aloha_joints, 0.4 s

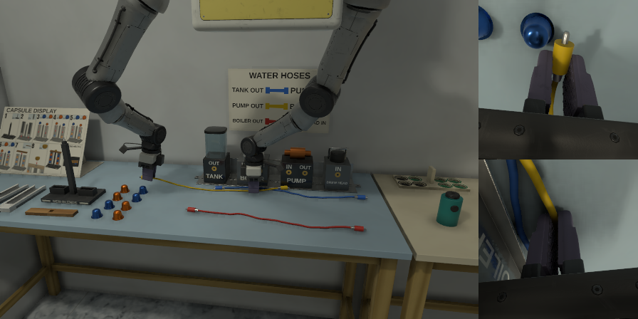R joints 23 -9 -70 38 23 -57 141, 348 59 12, 0 0 -100, -100 -9 0, 5. L joints -2 40 -28 75 28 -61 108, 320 455 59, 0 19 -98, 100 -1 0, 15. Torso joints 661. Base. Camera -822 -46 549, 93 13 -34, 13 -99 -1
[-0.036, 0.690, -0.494, 1.306, 0.481, -1.067, 1.891, 0.16, 0.410, -0.158, -1.226, 0.659, 0.403, -0.989, 2.459, 0.06, 0.661, 0.000, 0.000, 0.000]

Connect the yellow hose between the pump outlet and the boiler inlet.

[-0.046, 0.688, -0.494, 1.327, 0.470, -1.077, 1.906, 0.00, 0.394, -0.080, -1.232, 0.871, 0.388, -1.114, 2.512, 0.00, 0.661, 0.000, 0.000, 0.000]
